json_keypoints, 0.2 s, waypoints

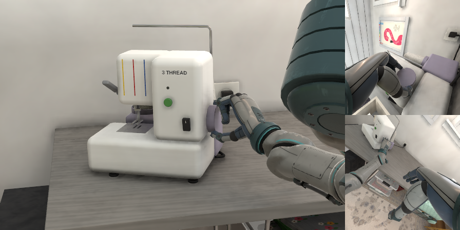R 469 135 294, 0 0 -100, 78 62 0, 93, tips 15 -10 122, 21 103 119, 4 105 123, -13 105 119, -28 101 98. L 649 604 123, 16 95 -28, -51 -16 -84, 30, tips 15 -14 122, 15 -82 123, 6 -36 85, -8 -31 77, -18 -32 69. Camera -373 117 435, 83 49 -26, 50 -87 -3
{"right": {"points": [469.0, 134.6, 413.9, 424.7, 99.5, 293.9, 513.3, 169.8, 294.0], "thumb": [14.8, -9.7, 122.0], "index": [21.3, 103.4, 119.1], "middle": [3.9, 105.1, 122.9], "ring": [-12.6, 105.4, 119.5], "little": [-28.4, 101.5, 98.4]}, "left": {"points": [630.1, 490.3, 156.6, 636.0, 600.0, 102.2, 661.8, 608.1, 144.5], "thumb": [15.4, -13.8, 122.4], "index": [15.1, -82.4, 123.0], "middle": [6.0, -35.6, 84.9], "ring": [-8.4, -31.0, 77.0], "little": [-17.7, -31.8, 69.0]}}

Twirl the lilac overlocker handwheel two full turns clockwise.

{"right": {"points": [469.3, 134.9, 413.7, 425.0, 99.8, 293.7, 513.6, 170.0, 293.6]}, "left": {"points": [649.7, 489.8, 156.5, 638.5, 601.0, 109.9, 661.8, 607.8, 132.3], "thumb": [18.4, -48.8, 111.4], "index": [19.1, -42.4, 115.0], "middle": [7.0, -33.6, 80.9], "ring": [-8.4, -30.0, 73.0], "little": [-15.7, -30.8, 65.0]}}
